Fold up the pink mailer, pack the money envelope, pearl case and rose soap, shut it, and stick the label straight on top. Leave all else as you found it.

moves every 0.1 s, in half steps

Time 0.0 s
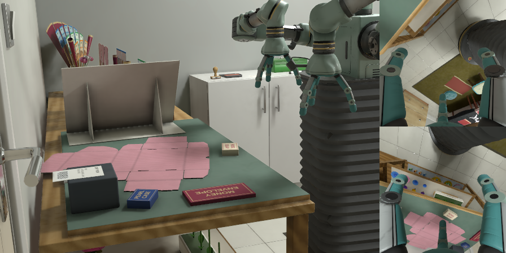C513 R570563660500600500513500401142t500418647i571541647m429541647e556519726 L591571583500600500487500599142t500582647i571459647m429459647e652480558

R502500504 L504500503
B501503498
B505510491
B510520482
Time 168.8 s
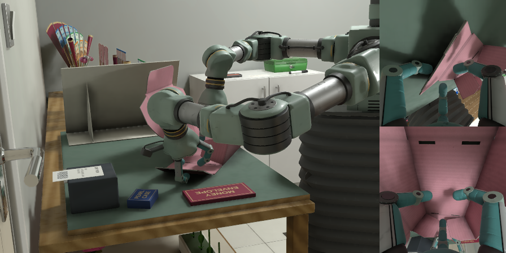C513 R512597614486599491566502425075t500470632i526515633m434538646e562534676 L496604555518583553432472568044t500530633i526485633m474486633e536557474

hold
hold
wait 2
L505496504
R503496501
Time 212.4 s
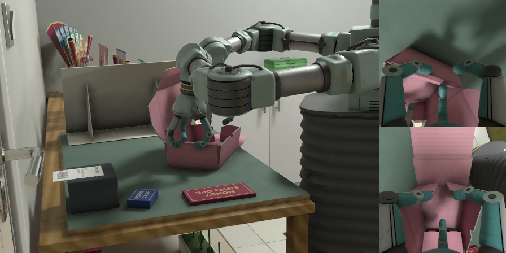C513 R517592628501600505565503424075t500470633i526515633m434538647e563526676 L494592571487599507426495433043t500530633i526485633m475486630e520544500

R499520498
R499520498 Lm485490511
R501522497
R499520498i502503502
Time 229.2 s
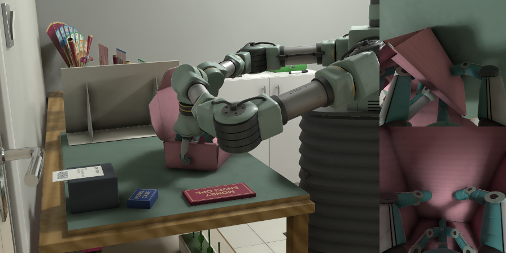C513 R503608593486599491567503426078t500469633i528517633m433538645e553542655 L497603576498596526467524409016t500524631i513494631m492497631e525563497

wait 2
Rm502499502
Rm504498503
Rm506497504
hold
Rm504497503
Li483507487m517506486
Rm501498501
Rm500498500 Lm517506486
Rm499499498
Rm497500497 Li483506487
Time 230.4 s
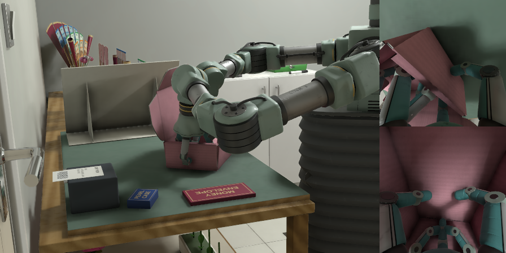C513 R503608593486599491567503426077t500469633i528517633m435538647e553542655 L497603576498596526467524409016t500524631i513493631m492496631e525563497

Rm497501497
Rm498501499
Rm500500501
Lt500494497
Rm501499502
Rm501499502
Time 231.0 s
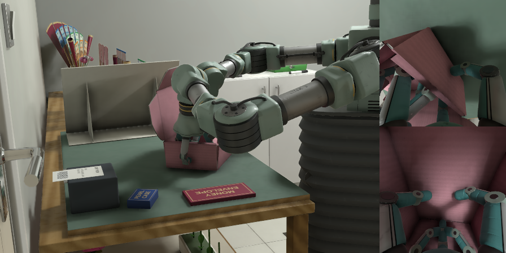C513 R503608593486599491567503426078t500469633i528517633m433539646e553542655 L497603575498596526467524409016t500524631i513493631m492496631e525563497

Rm502498503 Li482506487
Rm503498503
Rm503498503
R502498499
R501496493m501498501 Li482507486m518506485
R498496488m500499500
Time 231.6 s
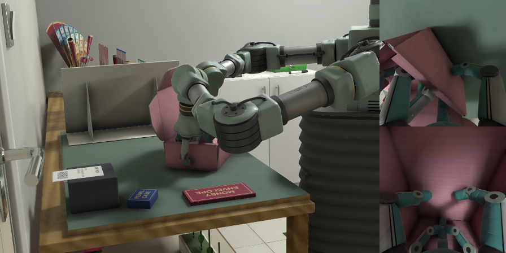C513 R503607593486599491567503426075t500469633i528517633m437537648e553542654 L497604576498597526467524409016t500524631i513493631m492496631e525563497

R498494483m497500498
R498494483m494502496
Rm492503496
Rm493504497
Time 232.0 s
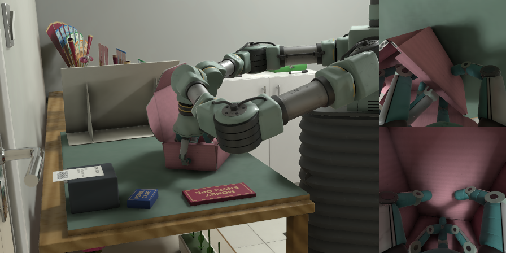C513 R502607591486599491567502426073t500469633i528517633m440535648e553542652 L497603575498597526468524408016t500525632i513494630m492497630e525563497

Rm493503498 Li483505487m517504486
Rm494503499
hold
hold
L506496506
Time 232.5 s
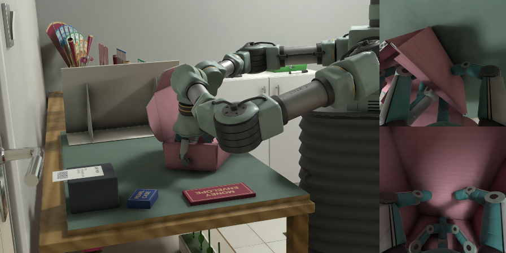C513 R502607591486599491567502426072t500469633i528517633m440535649e553542652 L497603575498597526468524408016t500525631i513494630m492497630e525563497

Lm518504486
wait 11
Lt500493496i482504487
hold
hold
hold
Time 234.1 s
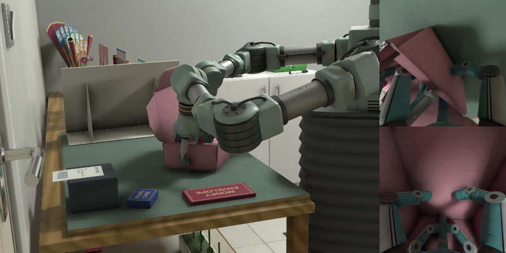C513 R502607591486599491567502426072t500469633i528517633m440535649e553542652 L497603575498597526468524408016t500526631i512494630m492497630e525563497

hold
hold
hold
hold
hold
hold
Lm518503486
hold
hold
hold
hold
hold
hold
hold
Lm519503486
hold
hold
Lt500493497
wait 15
Lt500494497
hold
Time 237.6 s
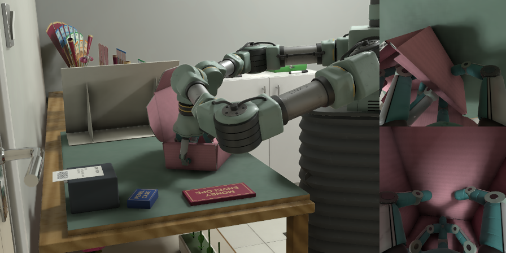C513 R502607591486599491567502426072t500469633i528517633m440535649e553542652 L497603575498597526468524408016t500526631i512494630m492497630e525563497

hold
hold
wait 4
R503506496 Lt500496498i488504492m512504491
R502514499 L504494507500502500500t500499499i497501498m504501498
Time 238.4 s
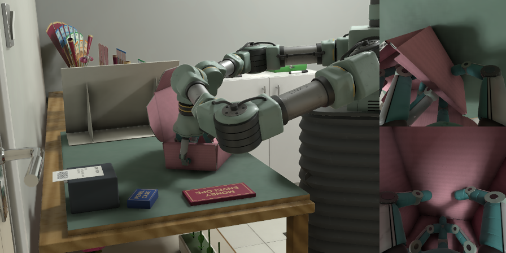C513 R502607591486599491567502426073t500469633i528517633m440535649e553542652 L497603575498597526468524408016t500526631i513494630m492497630e525563497

R503522501500502500500 Lt500500501i500499500m500499500
R504526503m492504497 L504490507t500501503i501498500m499497500
R503522501m488506495 L502490508t500502505i501497499m498497499
Rm485507494 L502490508500502500500t500504508i504496499m496495499
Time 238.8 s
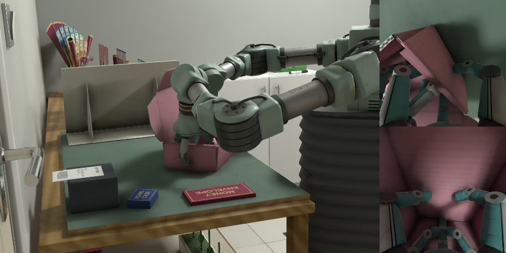C513 R503609591486598490566502425074t500469633i526516631m437537647e553544653 L497603575498597526467524409024t500530635i516493632m488496632e525562497

Rm485507494 Lt500506506i511492500m487490500
L500496504500502500500t500509505i512491501m485489501
Rm487506495 Lt500506500i507494501m489493501
R500514496 Lt500504500i502498501
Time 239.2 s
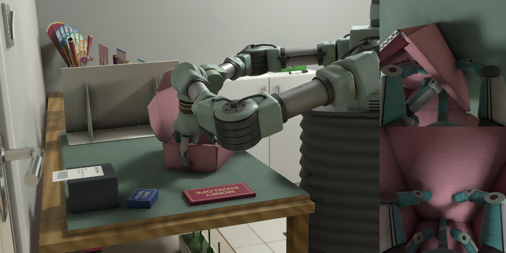C513 R503609591486598490566501425075t500469633i524517630m435538646e553544653 L497602576498597526466524409050t500539641i527485632m475486632e524562498

Rm489505496 Lt500499498
L499494498t500499498
L498474492496500502500t500494494
L497450486492500502500t500494494
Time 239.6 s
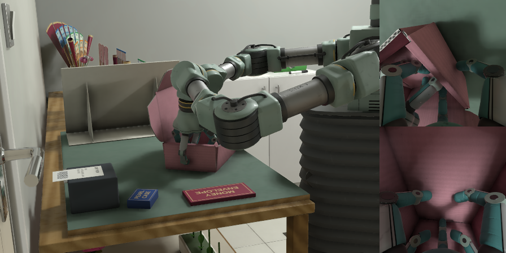C513 R503609591486598489566501425075t500469633i525517630m435537646e553544653 L497600576498597525466523409048t500535637i527485633m474485632e524561498

L497432481484500504500t500494496
L497430479478502505500
L494444481476510506500t500498499
L489462481479522507500t500499499
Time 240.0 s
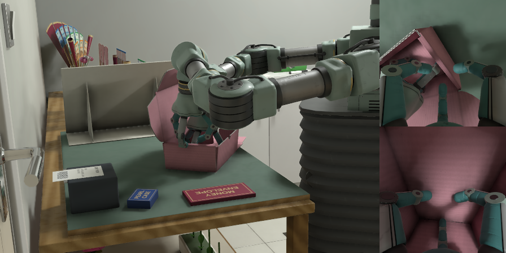C513 R503609591486598489566501425075t500469633i524517630m435537646e553544653 L496590572495599514463511408045t500531633i527485633m474485632e521551499

L485478481482534510500t500499499
L482488480487540509500
L480492481489542509500
L481494483489542509500
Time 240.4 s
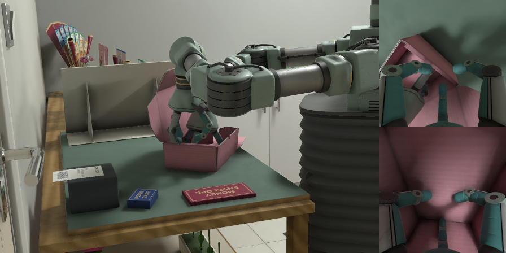C513 R503609591486598489566501425075t500469633i525517630m435537646e553544653 L493588569492599508443502418045t500530633i527485633m474485632e520544500

L481494483490542510500
L482494485490540510500
L486496487492528507500
hold
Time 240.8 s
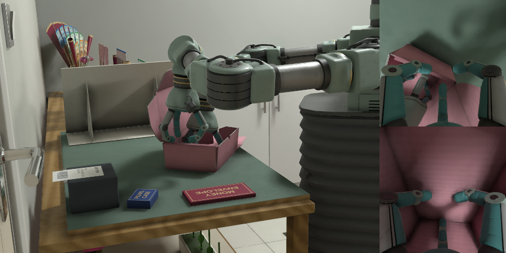C513 R503609591486598489566501425075t500469633i525517630m435537646e553544653 L490587566489599504428495431045t500530633i527485633m474485632e520541499

L498498496
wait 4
L499500498
hold
hold
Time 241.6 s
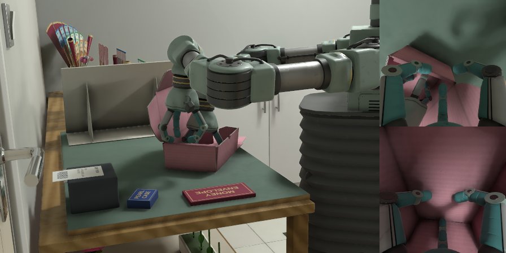C513 R503609591486598489566501425075t500469633i524517630m435537646e553544653 L490587566489599504427494432045t500530633i527485633m474485632e521540499

L502510499500502500500
L503520501
L503530501
L501532502
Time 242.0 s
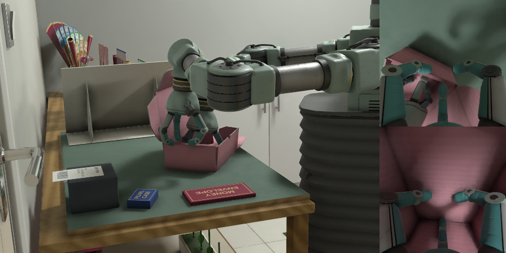C513 R503609591486598489566501425075t500469633i524517630m435537646e553544653 L490590566489599504427494432045t500530633i527485633m474485632e521542499

L501530502
L501526502
L502530499m499499503
L501534497
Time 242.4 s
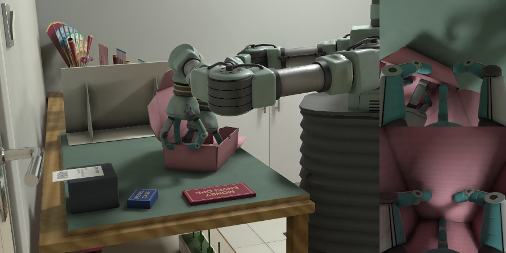C513 R503609591486598490566501425075t500469633i524517630m435537646e553544653 L490593567488599505427494432043t500530633i527485633m475487628e521544499

L503538496m498497506
R500514496503500501500 L502540495496500497500m497496508
L503540494m496495510
Lm495494512
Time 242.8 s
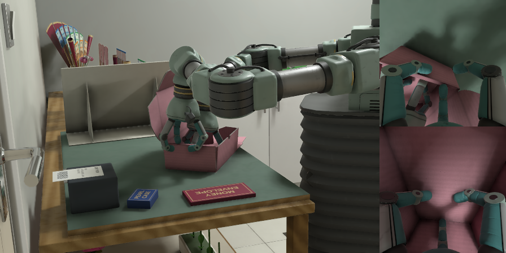C513 R503609591486598490566502425075t500469633i524517630m434537646e553544653 L490594568487599507426495433042t500530633i527485633m476488625e521546498

Lm494494513
Lm493493514
Lm492492515
Lm491491516
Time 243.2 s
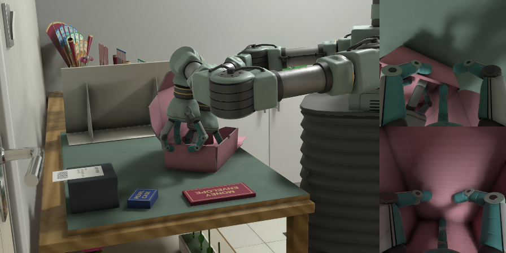C513 R503609591486598490566502425075t500469633i524517630m434537646e553544653 L490594568487599507426495433042t500530633i527485633m477488625e521546498

Lm491490516
hold
R500504500 L504524491
R504488507503502501500 L504498491m490490515
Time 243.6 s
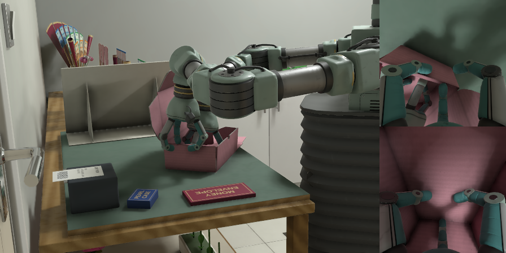C513 R503609591486598490566502425075t500469633i523517630m434537646e553544653 L490594568487599507426495433042t500530633i527485633m477488627e521546498

R510478522 L507478492493500495500m490489514
R517472539m501501501 L514468497493500495500m490490512
R525470557m505499503 L532470508492500490500m490492508
R534472577m507497503 L554474523491502487500m492495504
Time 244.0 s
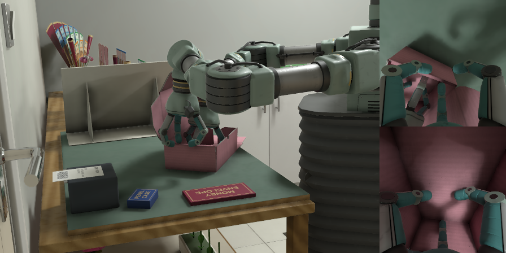C513 R504606596486599491565503424079t500469633i527517633m432540646e554541658 L491590566490599505426496432049t500530633i527485633m469479640e521542499

R532476574m503498501 L557488525492500486500m501503496
R523484549 L542508518494500489500m506507493
Rm499500499 L520524507m506506493
L507530501
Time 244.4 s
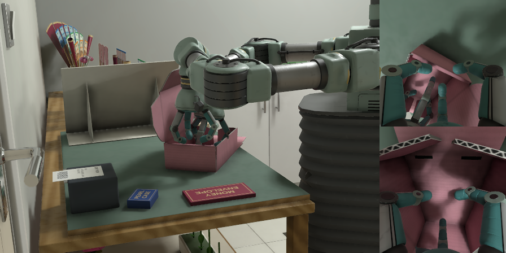C513 R508604606485598491565503424077t500469633i528517633m435538647e558539668 L498590570497600501426498433046t500530633i527485633m472483635e519541502

L502528499
L503526501
L501532502
L498538501i501499504
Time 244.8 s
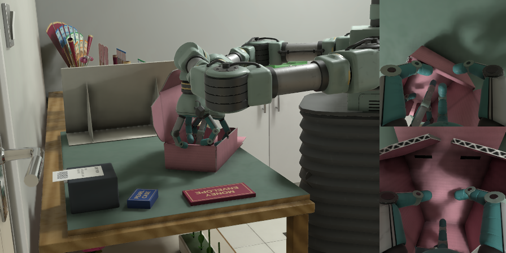C513 R509603606485599491565503424077t500469633i528517633m434538647e558539668 L499593570497600501426499433043t500530633i525486628m474484633e520543502

L496538500i502499506
Li502498509
Li503497511
L495532498i503496512
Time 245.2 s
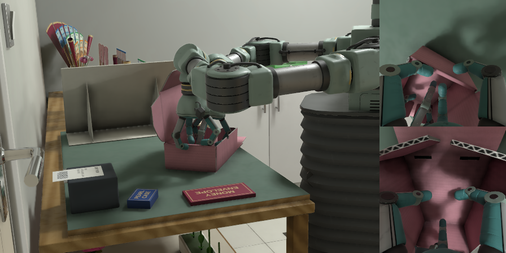C513 R509603606485599491565503424077t500469633i528517633m434538647e558539667 L499594570499600501426500433043t500530633i525487625m474484633e519544503

R498500501 Li503495513
R498500501 Li504495514
Li504494515
Li505493515
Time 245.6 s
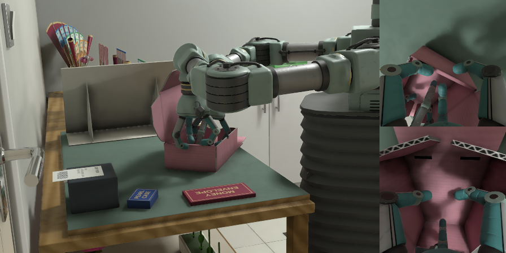C513 R509603606485599491565503424077t500469633i528517633m434538647e558539667 L499593570499600501426500433043t500530633i525487627m474484633e519543503

Li504493514
hold
R496500500 Li504492513
R496502500
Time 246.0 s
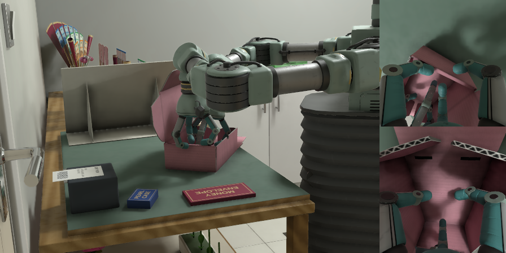C513 R508603606485599491565503424077t500469633i528517633m434538647e558539667 L500593570499600501426500433043t500530633i524488629m474484633e519543503

R496502500 Li504491513
hold
hold
R500460504 L493500499i504491513
R503422514 L493466499502504508500i504490513
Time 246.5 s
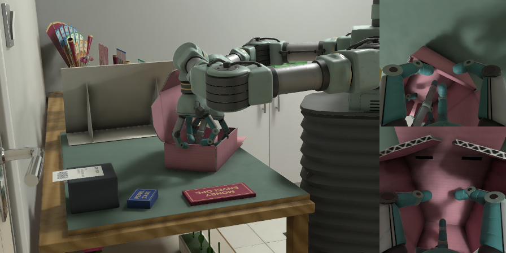C513 R508603606486599491565503424077t500469633i528517633m434538647e558539667 L499592570499600500426500433043t500530633i524487630m474484633e519543503

R507398530 L494454501505516509500
R520408548502500499500 L500460504509530509500i503492506
R531430569504500498500 L504470507512542509500i501499499
R539454588507502496500 L505480509511548508500i499505494
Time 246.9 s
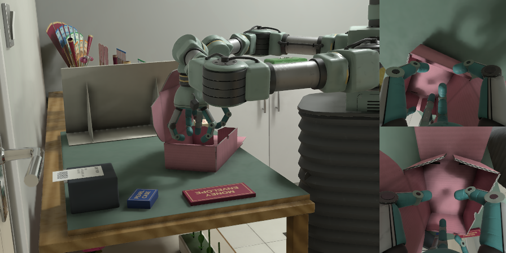C513 R510588613486599492565503424077t500469633i528517633m434538647e561528673 L498587571496600504418499443048t500530633i528478640m474484633e520539502

R540476606509502495500 L502488508511550508500i498507493
R537488617508502493500 L500494509511550508500i499505494
R527494624506500490500 L498498508511550508500
R520496628504500486500 L498498508510546506500
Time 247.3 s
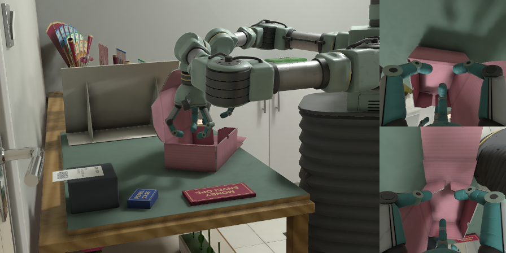C513 R516585631489599496564504424077t500469633i528517633m434538647e569525685 L498586572494599512405498468044t500530633i526485633m474484633e521539499

R514496629502500483500 L501498506506534503500
R511496624500500484500 L502498504
R508496589
R505498547499500494500
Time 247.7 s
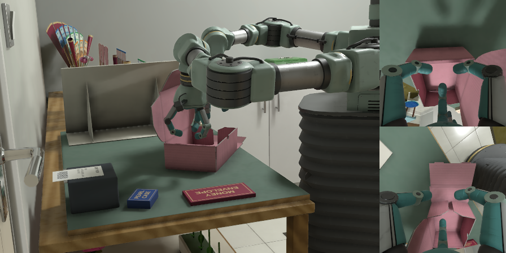C513 R518585651498600496565499424077t500469633i528517633m434538647e577523694 L498586573495599516401498483045t500530633i526485632m474484633e521539498

R504498516501500497500
hold
hold
hold
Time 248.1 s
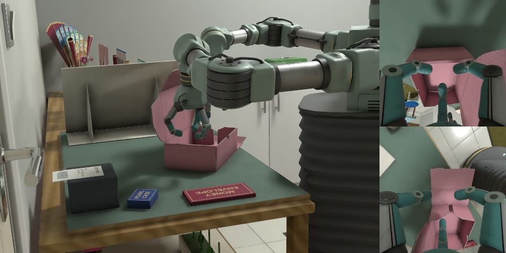C513 R518585653499600497565498424077t500469633i528517633m434538647e577523694 L497586573495599516402498483045t500530633i526485632m474484633e521539498

hold
hold
R505496497
L503496501
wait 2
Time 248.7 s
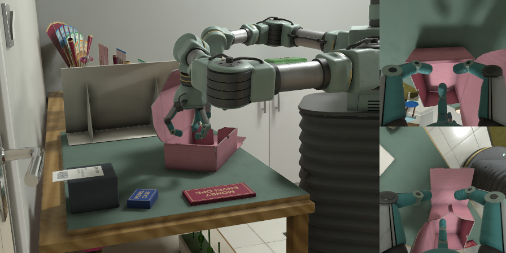C513 R518585652499600497565498424077t500469633i528517633m434538647e577523694 L498586573495599516402498483045t500530633i526485632m474484633e521539498

R503498501
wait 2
Lm500501503
Lm491495504
hold
Lm491495503
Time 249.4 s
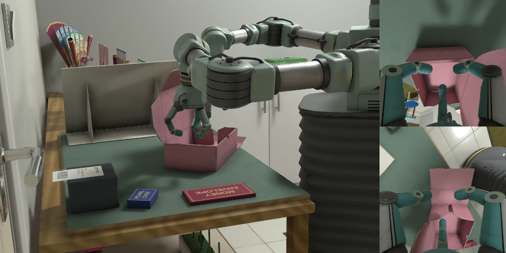C513 R518585653499600497565498424077t500469633i528517633m434538647e577523694 L498586573495599516402498483050t500530633i526485632m467481637e521539498

Lm494496503
Lm495497503
Lm495497503
Lm495498503
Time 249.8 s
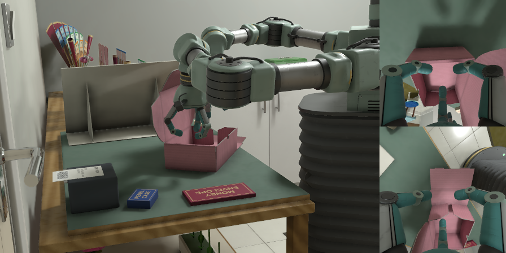C513 R518585653499600497565498424077t500469633i528517633m434538647e577523694 L498586573495599516402498483055t500530633i526485632m460477641e521539498

Lm495498502
Lm495497502
Lm495497502
Lm496497502
Lm496497502
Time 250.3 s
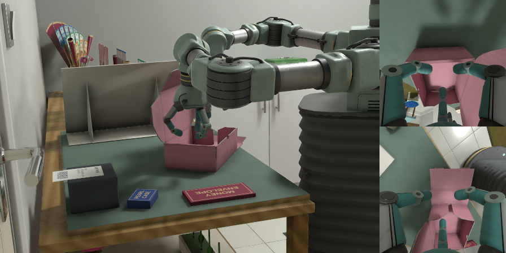C513 R518585653499600497565498424077t500469633i528517633m434538647e577523694 L498586573495599516402498483060t500530633i526485632m454473644e521539498

Lm496497502
R499516503 L506500515m495497501
R492550507 L515502544m495497501
R489584509 L519508563m495497501
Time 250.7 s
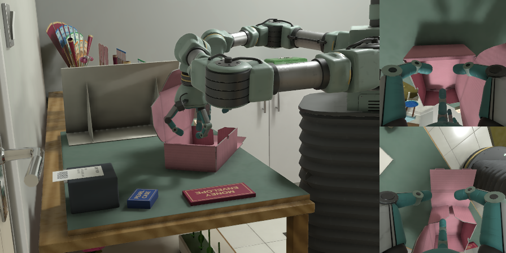C513 R518589653499600497565498424077t500469633i528517633m434538647e577524694 L499586577495599516402498483065t500530633i526485632m446469646e520540499

R490604508 L518516566m495498501
R497592504 L514530550m495498501
R503558501 L509550529m495497500
L507568512m495497500
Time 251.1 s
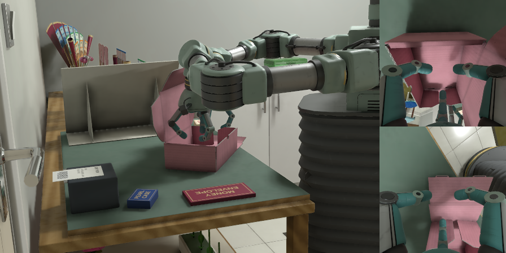C513 R517603654499600497565498424077t500469633i528517633m434538647e576534694 L500592585495599515402498483070t500530633i526485632m440465647e518543507

L505584504m495497500
R502498499 L504576503m495497500e506560503
L503550501
hold
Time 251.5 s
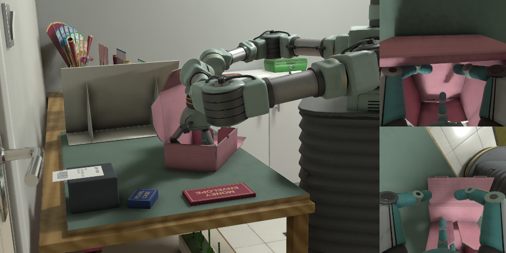C513 R517604654499600497565498424077t500469633i528517633m434538647e576534694 L501604585495599515402498483075t500530633i526485632m434462647e519551508

hold
hold
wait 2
L502514499
R503498496 L502530499
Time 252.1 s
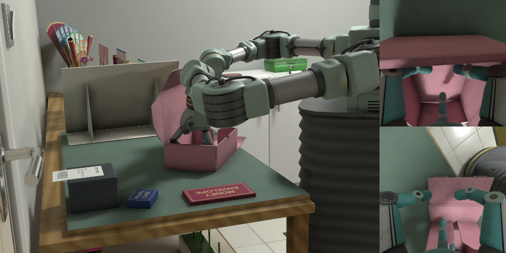C513 R517603654499600497565498424077t500469633i528517633m434538647e576534694 L501604585495599516402498483075t500530633i526485632m434462647e519552508

R510500476500504500500 L502544499
R517502456500510500500 L503544501
R523504437500520500500 L502530499
R519504430500528500500 L502520499
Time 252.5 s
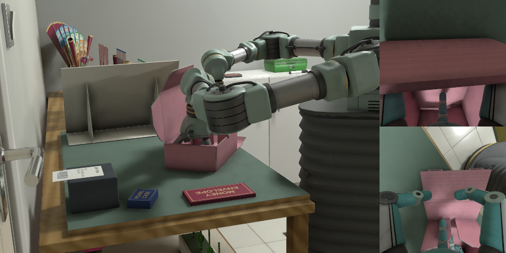C513 R518604648499600497561498421077t500469633i528517633m434538647e574535693 L501609585495599516402498483075t500530633i525485630m433462647e520556507

R509508429499534498500
R497508429499538498500 L501518502498500501500m503499501
R486506433499540498500 Lm504499501
R475502438499540498500 Lm505500501
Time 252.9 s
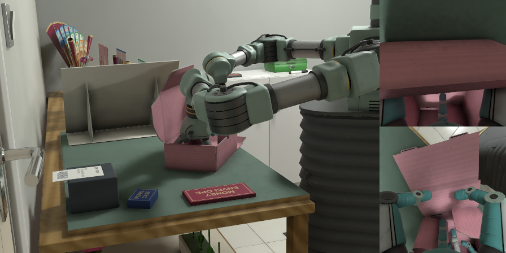C513 R519605637499600497543498410077t500469633i528517633m434538647e569538687 L501610585495598517402498482075t500530632i525485629m433461646e520556507

R463500450499536498500 Lm506501501
R456500462499530498500m499501500
R465500478500520500500m498501500
R480498488m497501500
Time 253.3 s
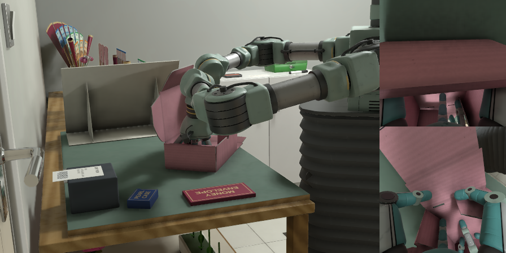C513 R513606629499600497526497404077t500469633i528517633m434538647e564539679 L501610585495599517402498482075t500530632i525485629m433461646e520556507

hold
hold
Rm499499499
Rm500499499
Rm499499498
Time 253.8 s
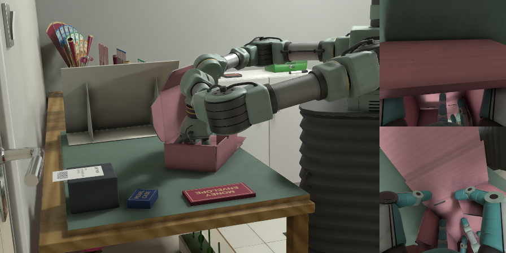C513 R512605629499600497525497403078t500469633i528517633m433538646e563539678 L501610585495599516402498482075t500530632i525485629m433461646e520556507

Rm500499499
Rm500499499
Rm500499500
Rm500500501
Rm501499502
Rm503498503
Rm503499503
Rm501500501
